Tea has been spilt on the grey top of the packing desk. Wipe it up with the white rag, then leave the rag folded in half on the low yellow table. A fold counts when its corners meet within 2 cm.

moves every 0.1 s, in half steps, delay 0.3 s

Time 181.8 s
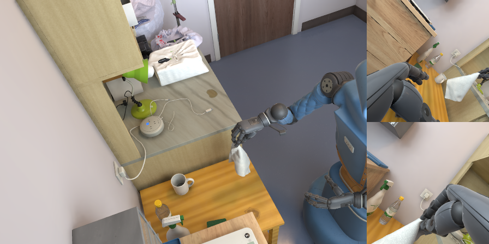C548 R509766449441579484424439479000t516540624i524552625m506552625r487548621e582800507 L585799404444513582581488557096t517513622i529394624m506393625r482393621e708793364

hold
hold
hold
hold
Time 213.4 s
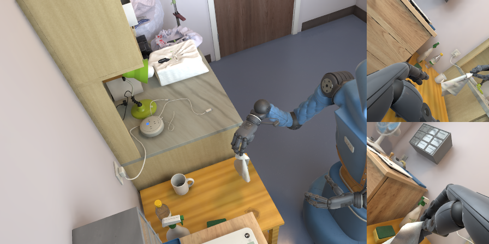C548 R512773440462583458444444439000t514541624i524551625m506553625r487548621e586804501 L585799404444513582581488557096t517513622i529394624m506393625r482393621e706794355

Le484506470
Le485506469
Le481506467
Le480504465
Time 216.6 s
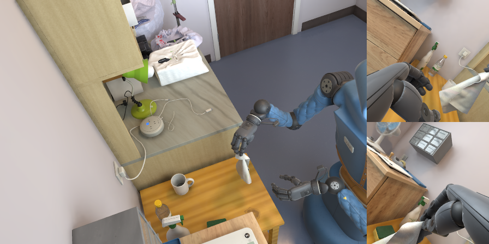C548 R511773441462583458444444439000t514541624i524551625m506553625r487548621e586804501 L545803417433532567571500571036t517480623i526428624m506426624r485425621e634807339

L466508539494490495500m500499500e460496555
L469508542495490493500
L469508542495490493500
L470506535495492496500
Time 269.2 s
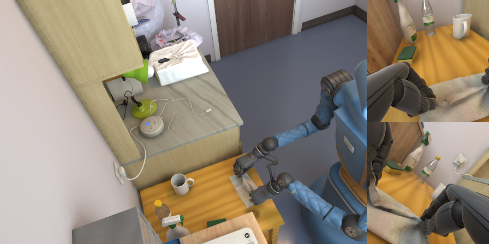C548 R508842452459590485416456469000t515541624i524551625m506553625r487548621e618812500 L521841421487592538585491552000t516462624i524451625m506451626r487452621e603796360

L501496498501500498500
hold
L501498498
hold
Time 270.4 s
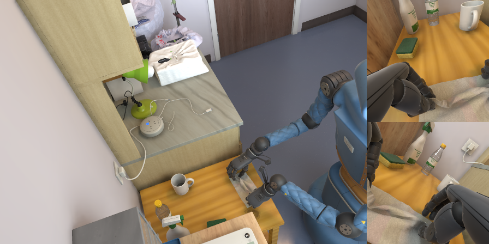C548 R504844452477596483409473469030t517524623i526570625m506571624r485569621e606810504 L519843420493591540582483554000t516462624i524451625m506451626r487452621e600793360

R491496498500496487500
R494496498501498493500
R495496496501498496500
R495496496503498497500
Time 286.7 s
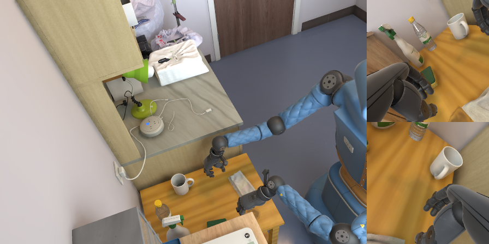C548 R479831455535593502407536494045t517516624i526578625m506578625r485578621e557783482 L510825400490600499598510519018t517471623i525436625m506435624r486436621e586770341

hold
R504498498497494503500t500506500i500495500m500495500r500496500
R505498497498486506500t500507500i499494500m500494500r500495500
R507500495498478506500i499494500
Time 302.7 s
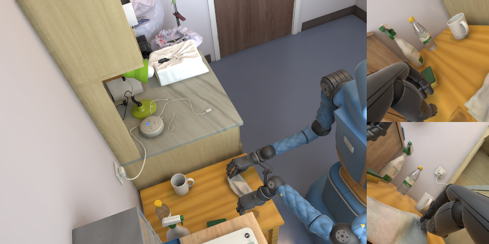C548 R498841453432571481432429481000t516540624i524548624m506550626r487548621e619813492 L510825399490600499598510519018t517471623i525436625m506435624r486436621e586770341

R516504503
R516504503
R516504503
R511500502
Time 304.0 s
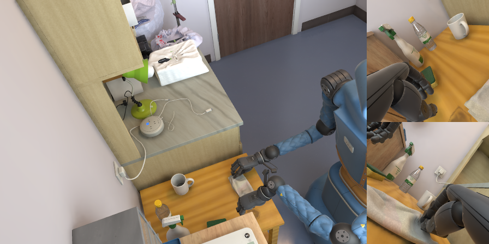C548 R503843454432571481432429481000t516540624i524548624m506550626r487548621e624813493 L510825400490600499598510518018t517471623i525436625m506435624r486436621e586770341

L503516539500534494500m500499500
L503516539500534494500
L503514539500534494500
L504514535500532494500
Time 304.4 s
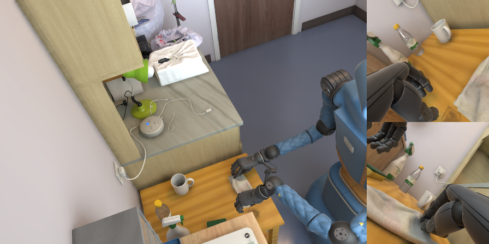C548 R503843454432571481432429481000t516540624i524548624m506550626r487548621e624813493 L511829407494600500600506497031t517477623i526429625m506429624r485429621e585770344

L503510527501524496500e492492519
L501504517501516498500e493492515
L502500510e495496509
Le499502504
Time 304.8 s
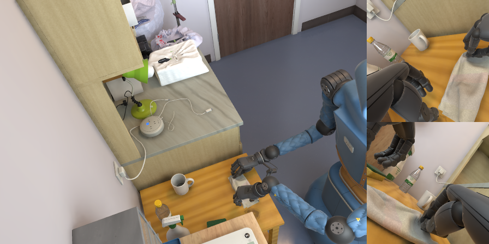C548 R503843454432571481432429481000t516540624i524548624m506550626r487548621e624813493 L511833415499600500596501472032t517478623i526429625m506429625r485429621e583769348

L501496498500500500500
hold
hold
hold
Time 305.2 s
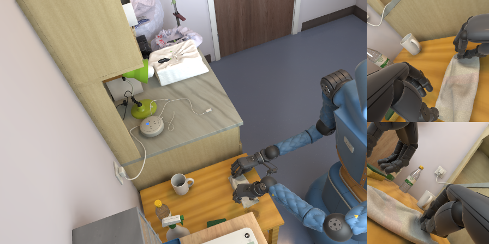C548 R503843454432571481432429481000t516540624i524548624m506550626r487548621e624813493 L511834417500600500594501467032t517478623i526429625m506429625r485429621e583768349

hold
L504498498
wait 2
L503498500
hold
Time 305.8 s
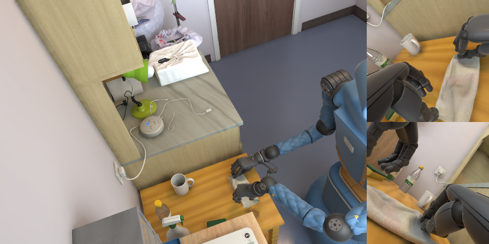C548 R503843454432571481432429481000t516540624i524548624m506550626r487548621e624813493 L511834417500600500594500467032t517478623i526429625m506429625r485429621e583768349

hold
R509496502
R515496505
R519496506
R517496504
R517498504
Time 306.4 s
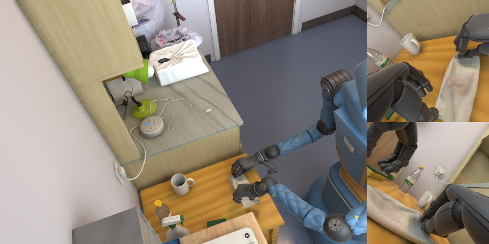C548 R505843455432571481432430481000t516540624i524548624m506550626r487548621e626813493 L511834417500600500594500467032t517478623i526429625m506429625r485429621e583769349

R517498504
R517496504
R516496506
R510498503
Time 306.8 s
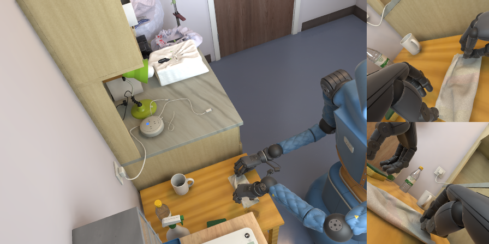C548 R508843456432571481432430481000t516540624i524548624m506550626r487548621e629812494 L511834417500600500594500467032t517478623i526429625m506429625r485429621e583769349

hold
R501496498
hold
R501494498
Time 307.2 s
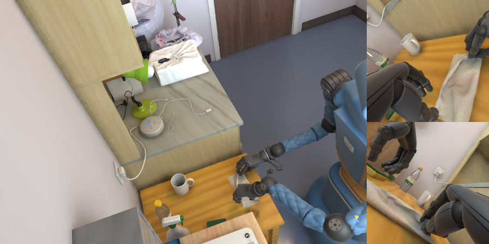C548 R510843456432571481432429481000t516540624i524548624m506550626r487548621e631812495 L511834417500600500594500467032t517478623i526429625m506429625r485429621e583769349

R497482497
R493470496
R488466495
R482468493
R475478492
R471488491
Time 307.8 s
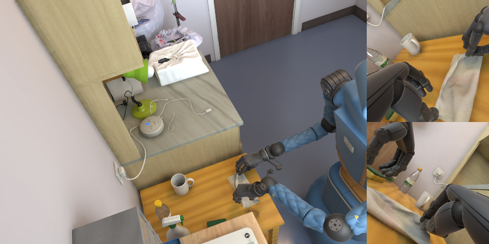C548 R509839456432571481432429481000t516540624i524548624m506550626r487548621e630812496 L511834417500600500594500467032t517478623i526429625m506429625r485429621e583769349

R468496491
R468498491
R471500491
R475504492
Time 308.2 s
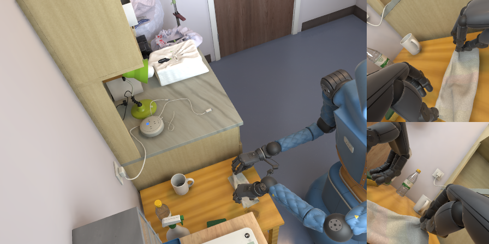C548 R503836454432571481432430481000t516540624i524548624m506550626r487548621e623813495 L511834417500600500594500467032t517478623i526429625m506429625r485429621e583769349

R487510494
R497514497
R502514501
R503516503
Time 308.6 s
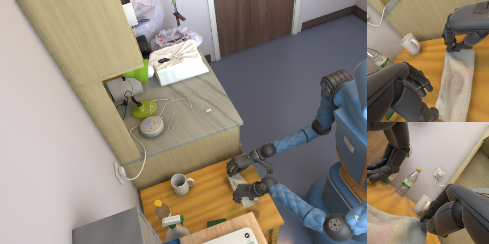C548 R497837452432571481432429481000t516540624i524548624m506550626r487548621e618813493 L511834417500600500594500467032t517478623i526429625m506429625r485429621e583769349

R506516502
R506514502
R504508501
hold
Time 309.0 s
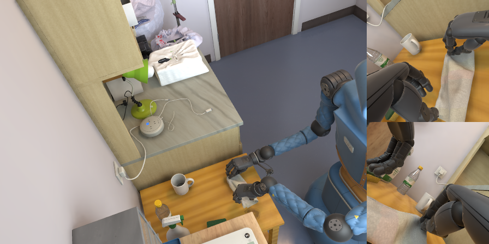C548 R497841452432571481432429481000t516540624i524548624m506550626r487548621e618813492 L511834417500600500594500467032t517478623i526429625m506429625r485429621e583769349

hold
hold
R501496498 L506500500500492500500
L510502501500482500500
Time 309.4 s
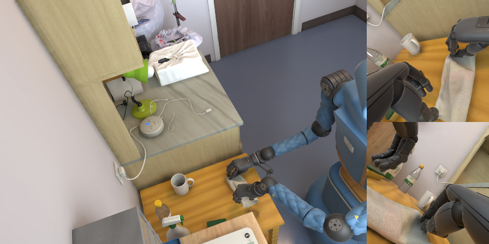C548 R497843453432571481432429481000t516540624i524548624m506550626r487548621e618813491 L511834417500600500594500467032t517478623i526429625m506429625r485429621e583769349

L514506502500474500500
L517506502500468500500
L519506503499466502500
L517506504499466502500
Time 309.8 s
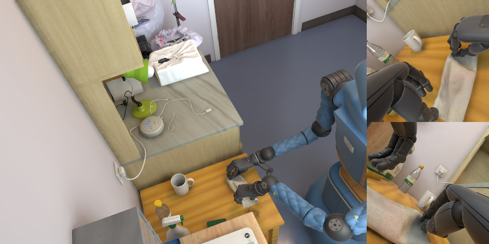C548 R497843453432571481432429481000t516540624i524548624m506550626r487548621e618813491 L513835417500600500598500479032t517478623i526429625m506429625r485429621e584771350

L517508504502466501500
L517508502500466503500
L517508502499466502500e502510528
L514506502500470500500
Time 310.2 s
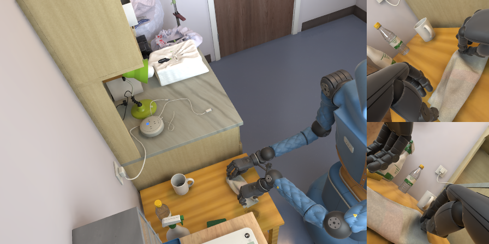C548 R497843453432571481432429481000t516540624i524548624m506550626r487548621e618813491 L516837418499600500600501505032t517478623i526429625m506429625r485429621e586775354

L511504502500478500500
L508502499500486500500
L506498500500494500500
hold
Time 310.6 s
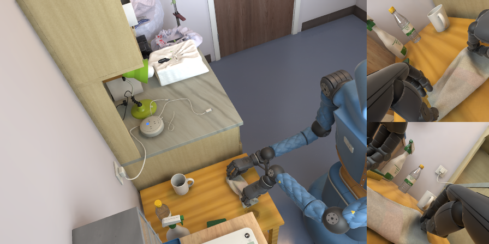C548 R497843453432571481432429481000t516540624i524548624m506550626r487548621e618813491 L519839418499600500596501528032t517478623i526429625m506429625r485429621e586777359

hold
L503506500t500497500i500502500m500503500r500503500
L503514500t500495500i500504500m500505500r500505500
L503514500i500504500m500505500
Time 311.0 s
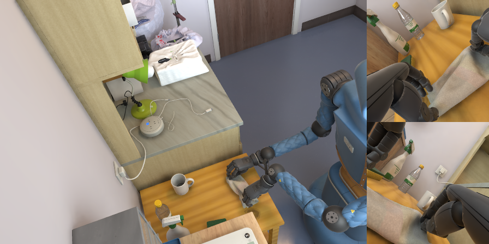C548 R497843453432571481432429481000t516540624i524548624m506550626r487548621e618813491 L520839419499600500595501530032t517478623i526429625m506429625r485429621e587778360

L503510500t500496500i500504500m500505500r500505500
L504506498t500497500i500504500m500505500r500505500
Lt500497500i500504500m500505500r500505500
Lt500497500i500505500m500505500r500505500
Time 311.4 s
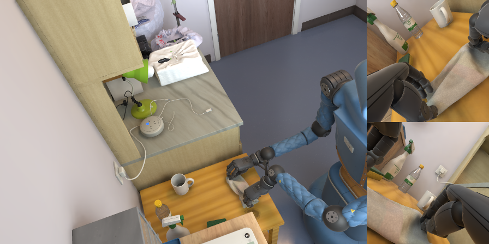C548 R497843453432571481432429481000t516540624i524548624m506550626r487548621e618813491 L520843419499600500595501530022t517473623i525433625m506434625r486434621e587779361

Lt500496500i500505500m500505500r500505500
Lt500496500i500505500m500505500r500505500
Lt500496500i500505500m500505500r500505500
Lt500496500i500505500m500505500r500505500
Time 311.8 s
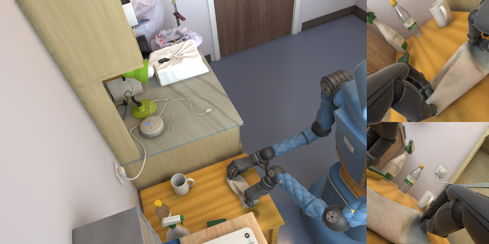C548 R497843453432571481432429481000t516540624i524548624m506550626r487548621e618813491 L520843419499600500595501530013t517469623i525439625m506441625r486440621e588779361

Lt500496500i500505500m500505500r500505500
Lt500496500i499505500m500505500r500505500
Lt500496500i499506500m500506500r500506500
Lt500495500i499506499
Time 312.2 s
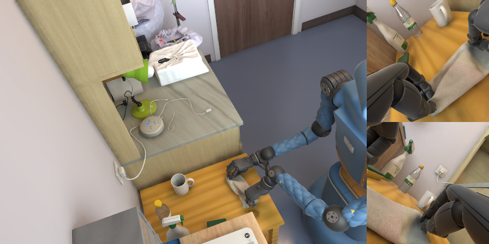C548 R497843453432571481432429481000t516540624i524548624m506550626r487548621e618813491 L520843419499600500595501530002t517465623i524444625m506447625r487446621e588779361

Lt500495500i499506499
hold
Lt501489497i499507498m500505498
Lt502481493i499512495m500507496
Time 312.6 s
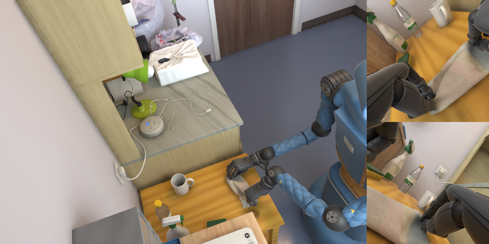C548 R497843453432571481432429481000t516540624i524548624m506550626r487548621e618813491 L520843419499600500595501530000t517463625i524448625m506450626r487452621e588779361

L503496500t503474490i499515494m500508496
L509492502
L515490505
L517490504m500507496
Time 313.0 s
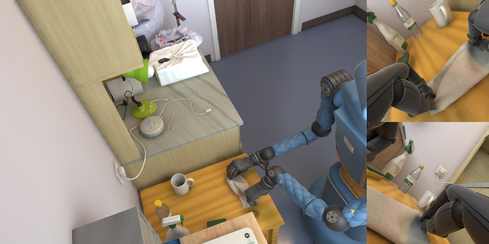C548 R497843453432571481432429481000t516540624i524548624m506550626r487548621e618813491 L520843419499600500595501530000t516463624i524448625m506452625r487452621e588779361

L519490506499498502500
L519492506498498506500
L520496507496500507500
L519504506496500507500
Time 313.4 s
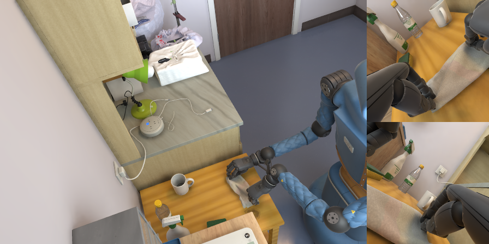C548 R497843453432571481432429481000t516540624i524548624m506550626r487548621e618813491 L524842420498600499595502531000t516463625i524449625m506452625r487452621e588780360

L519508506497500510500
L517508504497500510500
L515506505497500510500
L509502502
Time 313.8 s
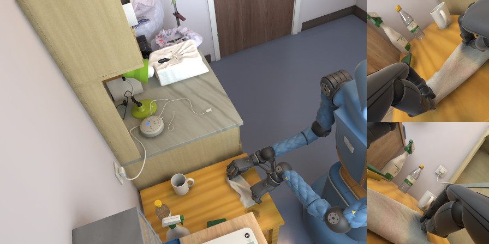C548 R497843453432571481432429481000t516540624i524548624m506550626r487548621e618813491 L527842421492600497595509531000t516463625i524449625m506452625r487452621e590782360

hold
hold
hold
hold
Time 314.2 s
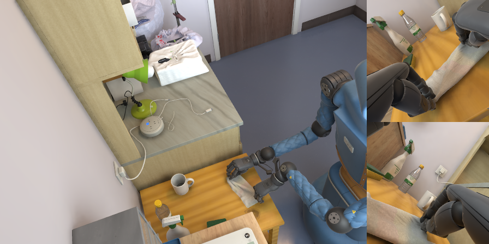C548 R497843453432571481432429481000t516540624i524548624m506550626r487548621e618813491 L529844422487599495594514531000t516463625i524449625m506452625r487452621e591784361

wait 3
Rt503520492i499490496m500493496r500501500 L501498498t503478491i499513494m500505496r500499500
Rt502508496i500500499m500502498r499507500 L503502500t502490495i500503498m500497498r499493500
R500496500t501494499i501511501m500512500r499510500 L504502501t501503499i501490501m500487501r499484502
R498494499t501489500i501511500m500513500r499513500 L506500502t501508499i501489499m500484500r499488500
R497492497t501488500i502516499m500512499r499511500 L507498501t500510500i501486499m500486500r499492499e509508502
R497492497t500493500i501511499m500506499 L509498502t500507500i501492499m500494499r500496499e513514500
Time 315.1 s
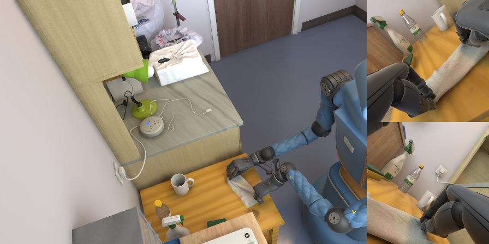C548 R497843453432571481432429481000t516540624i524549624m506552625r487551621e618813491 L529844422487599495594514531000t516462624i524448625m506450624r487449621e591784361

R498492499i501506500m500502499 L508498499i500497500e511514502
R498494499i500501501 L506498500e510510501
Lr500499500e506506502
hold
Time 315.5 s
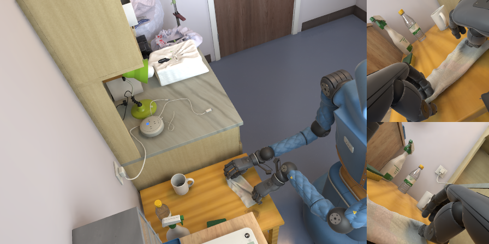C548 R496843452432571481432430481019t517529623i525564624m506565624r486564621e617813491 L530845422487599495594513531019t517471623i525435624m506435624r486437621e593786361

Rm500499501
Lt500499500
hold
hold
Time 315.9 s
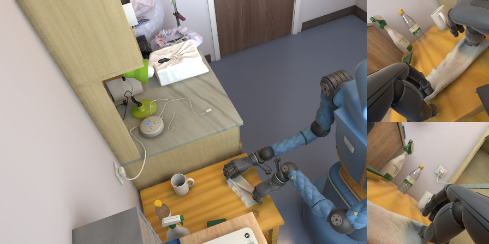C548 R496842452432571481432429481019t517529623i525564625m506564625r486564621e617813491 L531845422487599495594514531018t517471623i525436624m506435624r486436621e594787362

R507486501 L503478497
R511478502 L502460494
R509476502502500491500 L502454489500502503500
R498478499504500483500 L501458480499504504500
R488480495505500475500 L500456466499506507500e492484454
R484482494508502470500 L499454455498510509500
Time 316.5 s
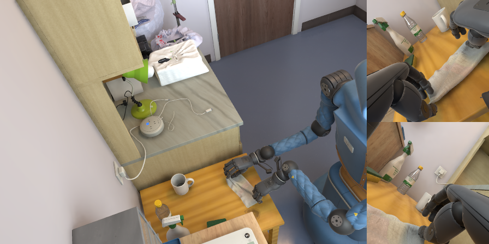C548 R497840453433572481431430481018t517529623i525564625m506564625r486564621e618813494 L531839422487599495594514530018t517470623i525436624m506435624r486436621e593786359

R482482493509502465500e434486525 L498454451497512510500
R482484493509502465500e428484517 L499456452498510511500
R483484496509502465500 L500462457499508510500
R484484494509502465500 L499470465499508507500
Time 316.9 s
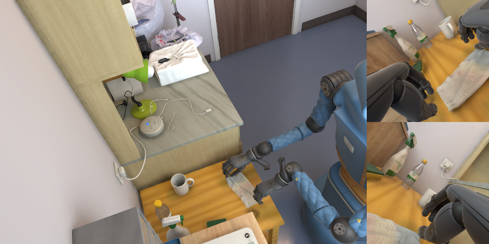C548 R495837452449585486418447478018t517529623i525564625m506564625r486564621e607811500 L530830413481598495595520524018t517470623i525436624m506435624r486436621e592782346

R482484493507502467500 L499480480
R481486494509502468500
R481486494509502468500
R484486494508502470500
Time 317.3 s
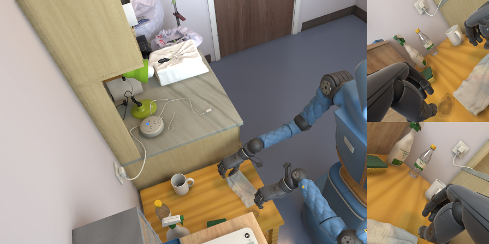C548 R492834451473596492407472477018t517529623i525564625m506564625r486564621e592807499 L529823405474596496595526518018t517470623i525436624m506435624r486436621e593779337

R488488495505500478500
R495490496503500487500
hold
hold
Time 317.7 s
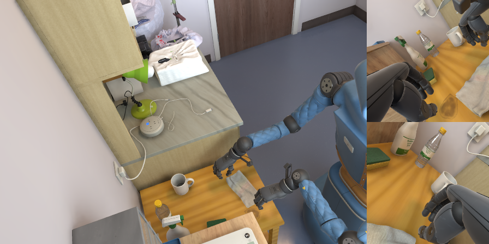C548 R488832450496600498403496478018t517529623i525564625m506564625r486564621e579802494 L529822405474596496595526518018t517470623i525436624m506435624r486436621e593779337

R500498500500500500500
hold
hold
R503496500
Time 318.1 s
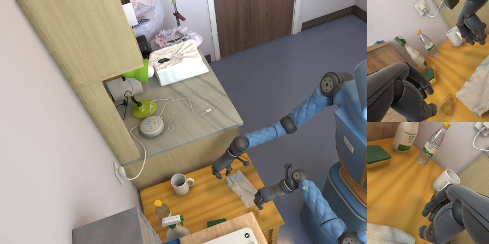C548 R488832450500600499403500478018t517529623i525564625m506564625r486564621e578801493 L529822405474596495595526518018t517470623i525436624m506435624r486436621e593779337

hold
R503498500500496500500
R501500498502490501500
R500500497502482504500
R498500496502472504500
R498502496502468504500
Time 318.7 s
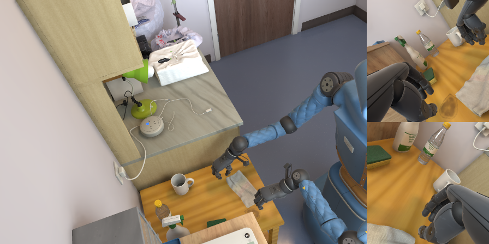C548 R488832449500600500403500475018t517529623i525564625m506564625r486564621e577801494 L529822405474597496595526518018t517470623i525436624m506435624r486436621e593779337

R497502495503466505500
R498502496503466505500
R500502494502466504500
R500502494502466504500
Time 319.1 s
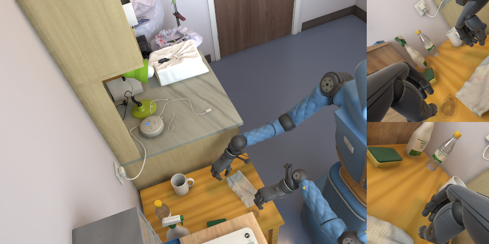C548 R487833448497600501411498455018t517529623i525564625m506564625r486564621e576799498 L529822405474597496595526518018t517470623i525436624m506435624r486436621e593780337

R498502496503466505500
R498500496503466505500
R500500494502466504500
R500502494502466504500
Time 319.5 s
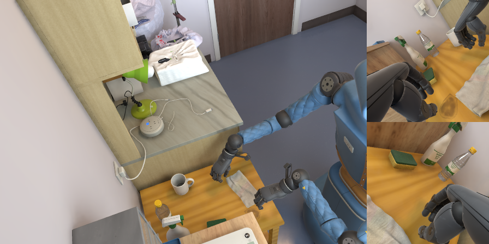C548 R486834447493600502426496433018t517529623i525564625m506564625r486564621e573796502 L529822405474597496595526518018t517470623i525436624m506435624r486436621e593779337

R500502494502464504500
R500502494502464504500
R498502496502466507500
R498502496502466507500
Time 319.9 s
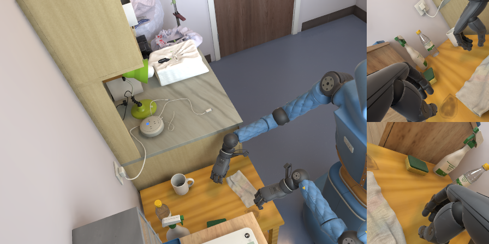C548 R486836446489599501446495416018t517529623i525564625m506564625r486564621e569792503 L529822405474597495595526518018t517470623i525436624m506435624r486436621e593780337

R498502496503466505500
R500502494502466504500
R500502494502466504500
R500500494503466505500
